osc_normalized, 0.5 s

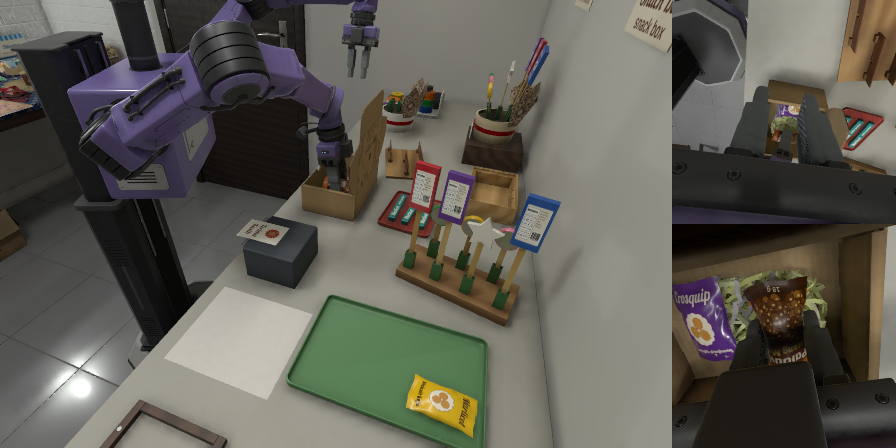R 484 -67 59, 16 -7 -99, -41 -91 0, 35. L 553 222 261, -8 -17 -98, 92 -40 0, 28. Base. Camera 417 -868 523, 6 80 -60, 100 -6 2

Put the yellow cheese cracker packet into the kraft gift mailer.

[0.005, -0.002, -0.065, 0.012, -0.011, -0.003, -0.35, 0.000, 0.000, 0.000, 0.000, 0.000, 0.000, 0.40, 0.000, 0.000, 0.000]
